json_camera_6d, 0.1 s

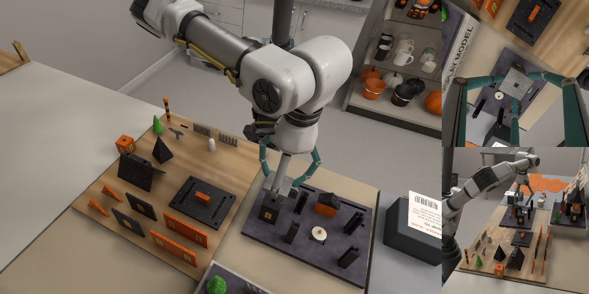R 130 83 586, -1 67 75, 42 -67 61, 56, tips 0 -30 198, 32 18 199, -32 17 199. Base. Camera 651, 1 -68 -74
{"arm": {"position": [0.130, 0.083, 0.586], "rotation": [-0.907, -0.321, 0.273, 0.421, -0.674, 0.607], "gripper": 0.056, "thumb": [0.000, -0.030, 0.198], "index": [0.032, 0.018, 0.199], "middle": [-0.032, 0.017, 0.199]}, "base": [0.000, 0.000, 0.000]}

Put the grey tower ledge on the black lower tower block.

{"arm": {"position": [0.130, 0.090, 0.594], "rotation": [-0.907, -0.321, 0.273, 0.421, -0.674, 0.607], "gripper": 0.041, "thumb": [0.000, -0.020, 0.195], "index": [0.012, 0.010, 0.194], "middle": [-0.012, 0.007, 0.194]}, "base": [0.000, 0.000, 0.000]}
